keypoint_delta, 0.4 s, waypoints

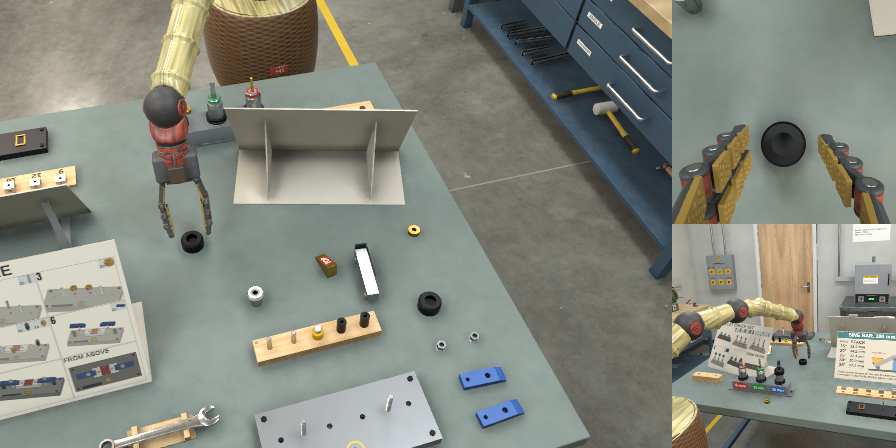R -290 1083 897, 9 94 -33, -97 0 -25, 66. Base. Camera 1146, 3 76 64, 100 -4 0

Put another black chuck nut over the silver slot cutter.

R501533500496499499505499502 B500500500
